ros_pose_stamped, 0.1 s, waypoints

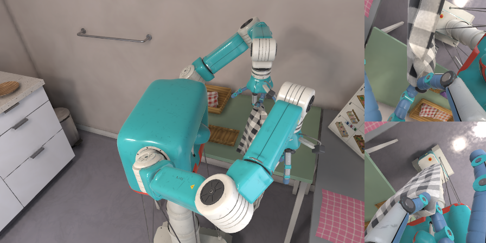R 403 -182 498, -2 7 -100, -98 -20 1, 0, tips 0 0 123, 76 0 122, 0 9 128, -75 0 122. L 327 57 500, 0 0 -100, -37 -93 0, 0, tips 0 -5 113, 99 0 106, 0 -17 119, -96 0 108. Base. Camera 326 -771 1095, -25 74 -62, 96 26 -9
right_pose: {position: {x: 0.4030, y: -0.1818, z: 0.4977}, orientation: {x: -0.773, y: 0.634, z: 0.030, w: 0.017}}
right_gripper: {position: 0.0000}
right_thumb: {thumb_x: 0.0000, thumb_y: 0.0004, thumb_z: 0.1233}
right_index: {index_x: 0.0755, index_y: 0.0000, index_z: 0.1217}
right_middle: {middle_x: 0.0000, middle_y: 0.0089, middle_z: 0.1280}
right_ring: {ring_x: -0.0755, ring_y: 0.0000, ring_z: 0.1220}
left_pose: {position: {x: 0.3269, y: 0.0570, z: 0.5003}, orientation: {x: -0.983, y: 0.186, z: 0.001, w: 0.001}}
left_gripper: {position: 0.0000}
left_thumb: {thumb_x: 0.0000, thumb_y: -0.0051, thumb_z: 0.1133}
left_index: {index_x: 0.0987, index_y: 0.0000, index_z: 0.1061}
left_middle: {middle_x: 0.0000, middle_y: -0.0172, middle_z: 0.1192}
left_ring: {ring_x: -0.0959, ring_y: 0.0000, ring_z: 0.1083}
base: {forward: 0.0000, left: 0.0000, turn_left: 0.000}

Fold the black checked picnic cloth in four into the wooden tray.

right_pose: {position: {x: 0.4036, y: -0.1814, z: 0.4972}, orientation: {x: -0.773, y: 0.633, z: 0.030, w: 0.020}}
right_thumb: {thumb_x: 0.0000, thumb_y: 0.0232, thumb_z: 0.1054}
right_index: {index_x: 0.0766, index_y: 0.0000, index_z: 0.1214}
right_middle: {middle_x: 0.0000, middle_y: -0.0326, middle_z: 0.0950}
right_ring: {ring_x: -0.0754, ring_y: 0.0000, ring_z: 0.1221}
left_pose: {position: {x: 0.3277, y: 0.0565, z: 0.5003}, orientation: {x: -0.983, y: 0.186, z: 0.002, w: 0.000}}
left_thumb: {thumb_x: 0.0000, thumb_y: -0.0080, thumb_z: 0.1110}
left_index: {index_x: 0.0979, index_y: 0.0000, index_z: 0.1069}
left_middle: {middle_x: 0.0000, middle_y: -0.0069, middle_z: 0.1139}
left_ring: {ring_x: -0.0961, ring_y: 0.0000, ring_z: 0.1081}
base: {forward: 0.0138, left: -0.0016, turn_left: 0.052}
